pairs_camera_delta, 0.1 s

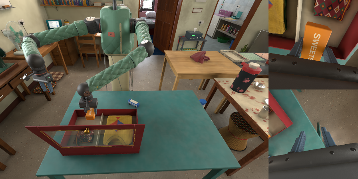R -597 3 874, -2 83 55, -97 -16 20, 45. L -302 163 892, -3 77 63, -100 0 -5, 51. Base. Camera 813, 3 -78 -63

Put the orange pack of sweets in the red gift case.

R: position x=+1 y=+0 z=-1 | L: position x=-3 y=+8 z=+3 rotation rx=-0.3 ry=-0.4 rz=-0.2 grip=-3 | base forward=+0 left=+0 turn_left=+0.0
